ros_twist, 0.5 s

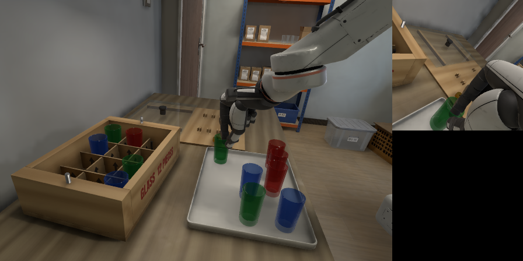R 505 -290 83, 6 -16 -98, 29 -94 17, 0, tips 22 56 176, 25 74 178, 9 61 100, -14 57 90, -30 56 81. Base. Camera 626 284 376, -5 -91 -42, -100 3 6

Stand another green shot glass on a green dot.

twist: {linear: {x: 0.009, y: 0.004, z: 0.157}, angular: {x: 0.00, y: 0.00, z: 0.01}}
gripper: {position: 0.000}
thumb: {thumb_x: 0.000, thumb_y: 0.000, thumb_z: 0.000}
index: {index_x: -0.001, index_y: -0.002, index_z: -0.001}
middle: {middle_x: 0.000, middle_y: 0.000, middle_z: -0.013}
ring: {ring_x: 0.000, ring_y: 0.003, ring_z: -0.013}
little: {little_x: -0.001, little_y: 0.004, little_z: -0.010}
cmd_vel: {linear: {x: 0.000, y: 0.000}, angular: {z: 0.000}}
